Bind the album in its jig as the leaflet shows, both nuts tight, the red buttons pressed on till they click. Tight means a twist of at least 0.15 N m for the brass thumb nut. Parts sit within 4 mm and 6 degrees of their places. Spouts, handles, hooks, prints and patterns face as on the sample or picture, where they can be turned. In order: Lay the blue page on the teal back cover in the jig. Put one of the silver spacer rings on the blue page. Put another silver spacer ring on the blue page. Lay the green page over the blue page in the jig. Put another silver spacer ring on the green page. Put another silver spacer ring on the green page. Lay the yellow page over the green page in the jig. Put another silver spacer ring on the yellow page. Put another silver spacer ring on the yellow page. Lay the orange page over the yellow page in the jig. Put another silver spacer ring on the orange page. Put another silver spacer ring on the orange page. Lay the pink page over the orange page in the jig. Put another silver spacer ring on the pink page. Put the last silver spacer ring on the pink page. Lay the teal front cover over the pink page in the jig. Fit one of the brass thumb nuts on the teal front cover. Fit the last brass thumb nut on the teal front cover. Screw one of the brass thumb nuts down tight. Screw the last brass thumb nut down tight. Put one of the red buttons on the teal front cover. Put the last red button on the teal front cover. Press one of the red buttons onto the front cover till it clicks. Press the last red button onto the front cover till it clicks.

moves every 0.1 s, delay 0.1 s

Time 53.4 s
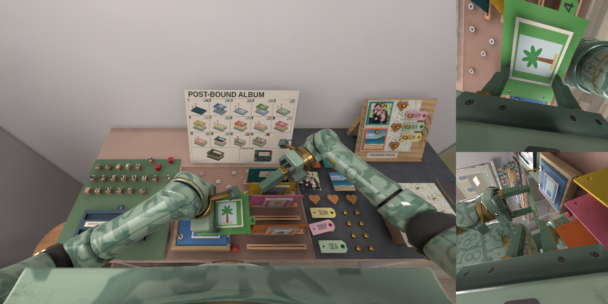C554 R524628310418534455530594516026e598598269 L490642296522597512501512401075e415611261 E500554

R500500500 L473509496491500515500
L478507497493500513500
L486503498496500508500
L493501499498500504500
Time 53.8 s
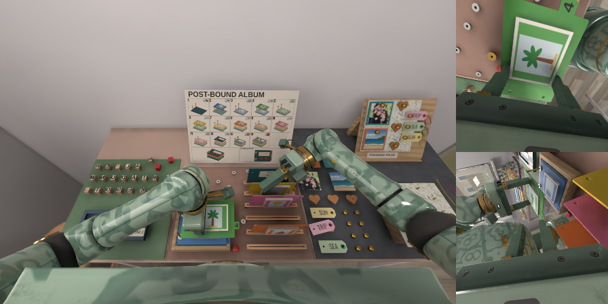C554 R524629310418534455530594516026e598598269 L480646295502600501499501400075e414609265 E500554

hold
hold
hold
R502500502501501497500 L497500499
R504501506501502494500 L493501499
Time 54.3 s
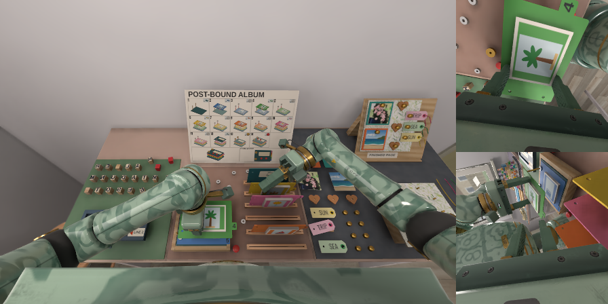C554 R524629310418534455530594516026e598598269 L479646295500600500499500400075e414608267 E500554

R507503511502503490500 L490503499
R509505515502504486503 L489503498e492500491
R511505518503505483500 L492503499
R512506518503505482500 L497503500
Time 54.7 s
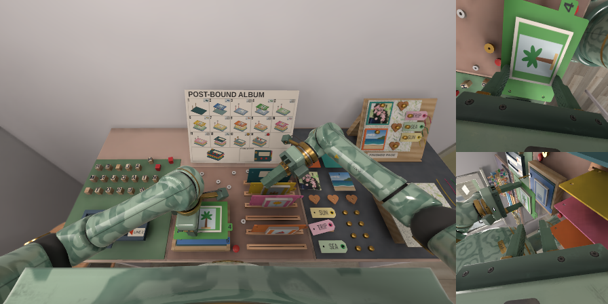C554 R527630314421547459544588517029e599595271 L475647294500600500499500400075e410608264 E500554

R513505519503505482500 L499503500
R513505519503506482500e501491510 L500504500
R513505519503506482500 L500508499
R513504518503505482500 L500511499
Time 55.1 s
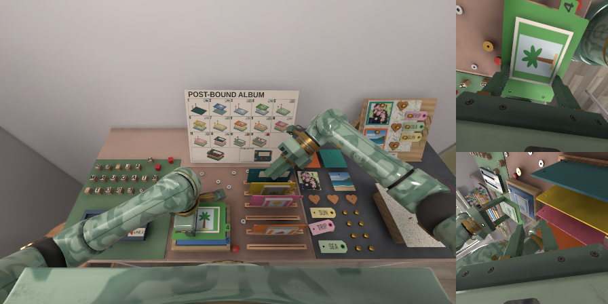C554 R532633322434568467567573515029e601590275 L474649294500600500499500400075e410608263 E500554

R514504519504505482500 L500511499
R514504519504505482500 L500509500
R514504518503505482500 L500505500
R514504519503506482500
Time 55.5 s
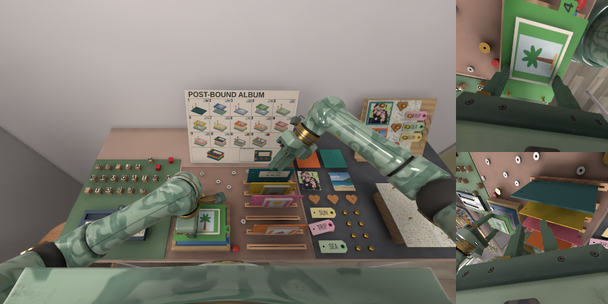C554 R539635331453584475585551512029e600586281 L474653294499600501499500400075e410609261 E500554

R513504519503506482500
R513504518503505482500
R512506516503505482500
R510509513503505483500
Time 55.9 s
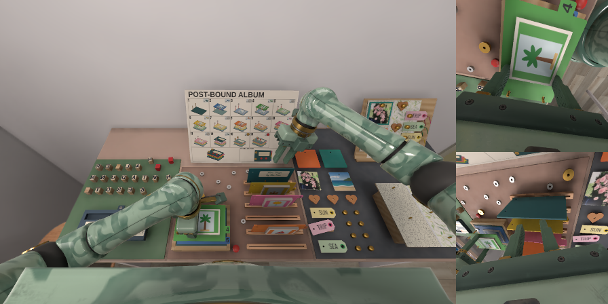C554 R545637338475595481596526505029e597581288 L474653295499600500499500400075e411609261 E500554

R506510508503504485500
R503510505503504487500
R501507502502502492500
R500503500501501497500
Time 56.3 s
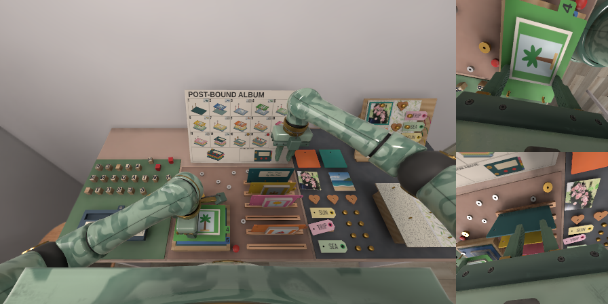C554 R548641343497599486600503499029e592580292 L474653295499600500499500400075e411609261 E500554

R500501500
hold
hold
hold
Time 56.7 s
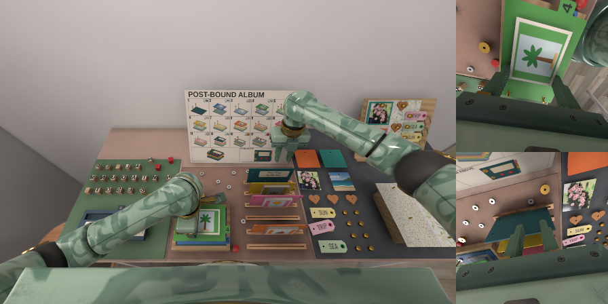C554 R548642343499599486600500498029e591580292 L474653295499600500499500400075e410609261 E500554

L500500500
L499498500
L499497500
L500497500
hold
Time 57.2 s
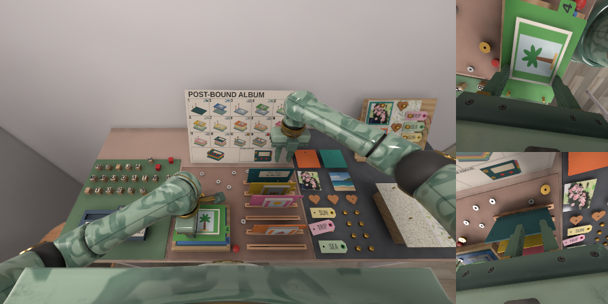C554 R548642343499599486600500498029e592580292 L474653294500600500499500400075e410609261 E500554

L500500500
L500503500
L500505500
hold
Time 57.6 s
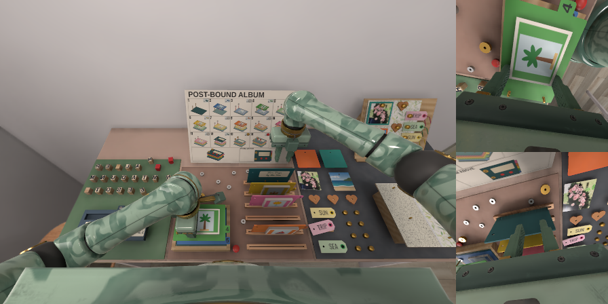C554 R548642343499599486600501498029e591580292 L474654295500600500499500400075e410609261 E500554

hold
L500500499
hold
L500502500
L500515500
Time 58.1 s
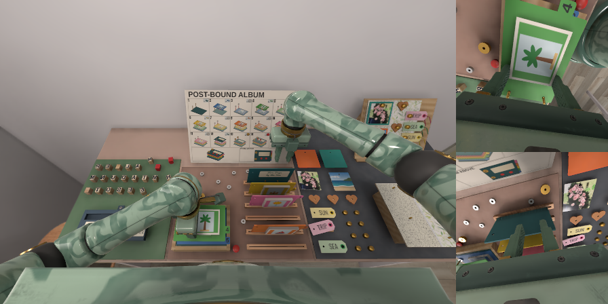C554 R548642343499599486600501498029e591580292 L474654295500600500499500400075e410609261 E500554

L500526499
L500521499
L500510500500500500513
hold
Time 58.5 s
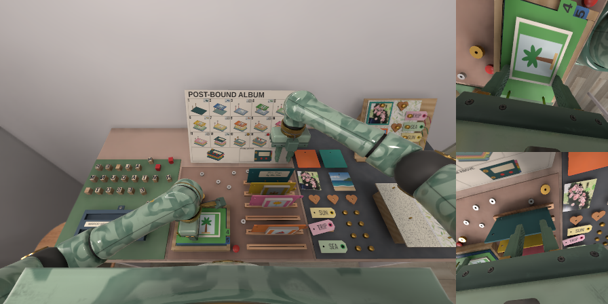C554 R548642343499599486600501498029e591580292 L474663295500600500499500400075e410610259 E500554

hold
hold
hold
hold
R500505500500500499500 L500492500
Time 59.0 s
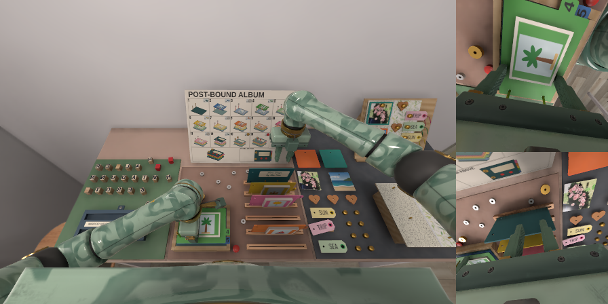C554 R548642343499599486600501498029e591580292 L474663295500600500499500400088e411610259 E500554

R500512500 L500482500e500500501
R500521499 L499469500
R501529499 L499460502500500500460
R500534500 L497461508500500500460
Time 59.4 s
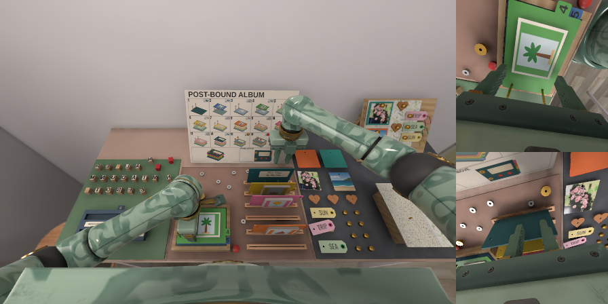C554 R548647342500599486600500498029e590582291 L474655295500600500499500400088e411609260 E500554

R500536500 L494471516500500500460
R500536500 L489487526500500500470
R500535500 L485502534e500496508
R500530499 L482512541e504500504
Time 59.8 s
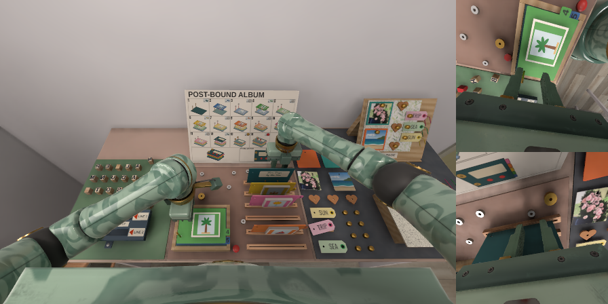C554 R548663343500599486600500498029e583588290 L471643301500600500499500400028e409605268 E500554

R500524500 L481519544e506500506
R500516500 L481522545e507499509
R500508500500500500471 L481524543e508498511
L484528536
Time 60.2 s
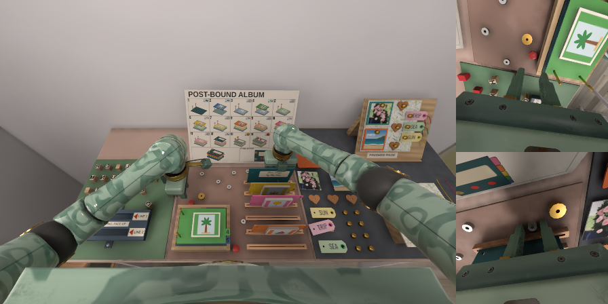C554 R548674342500599486600500498028e577591290 L463652323500600499499499400028e412605272 E500554

L488531527
L492528517
L496522509
R500499499 L499513503
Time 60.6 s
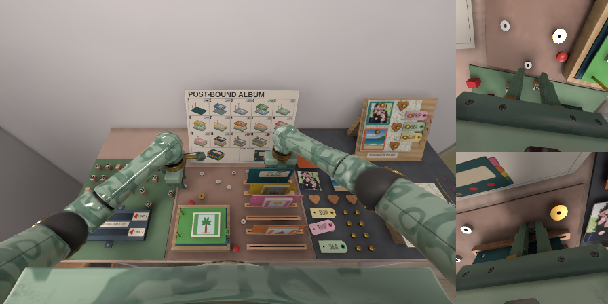C554 R548674343500599486600500498014e576591290 L458664333500600499499499400028e416604275 E500554

R500495499
R500482500
R500468500
R500456500
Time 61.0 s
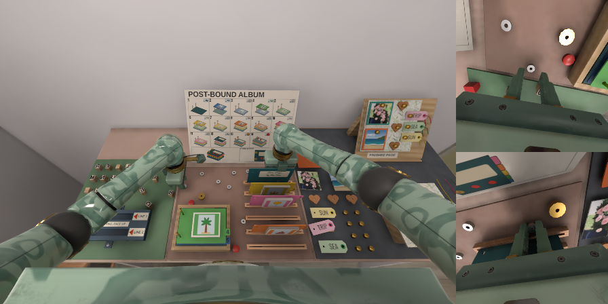C554 R548671343500599486600500498014e579590290 L458666334500600500499500400028e416605275 E500554

R500449500
R500445500
R499446498
R494453495499501500500
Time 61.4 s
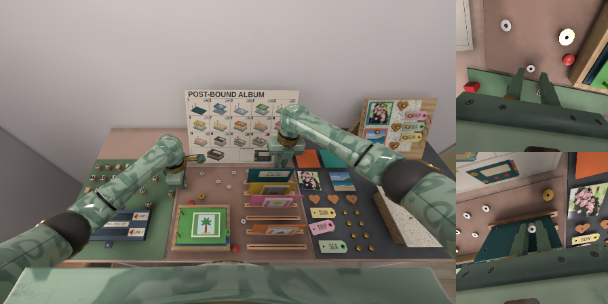C554 R548647343500599487600500498014e590582291 L458666334500600500499500400028e416605274 E500554

R488462491499502500500
R478475485499504500500
R468486479499506500500
R460497474500507500500
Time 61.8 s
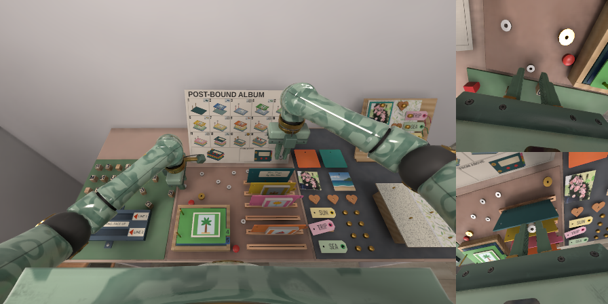C554 R543634339500599487600500495014e592577293 L458666334500600500499500400028e416605274 E500554

R456503471500508501500
R455506469500508501500e480512501
R454506469500508500500 L500500500
R454507469500508500500
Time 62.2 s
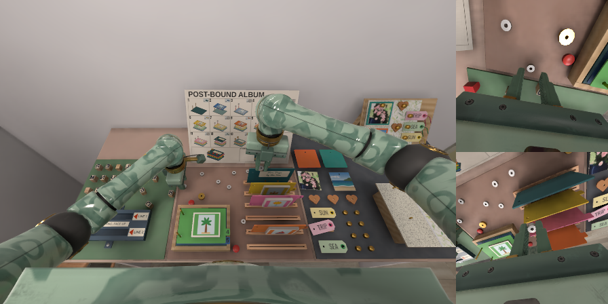C554 R524634327498599487599500483014e586580295 L458666334500600500499500400028e416605274 E500554

R454507469500508501500
R455506469499508501500
R455506470500508500500e468511499
R455506470500508500500e465512497
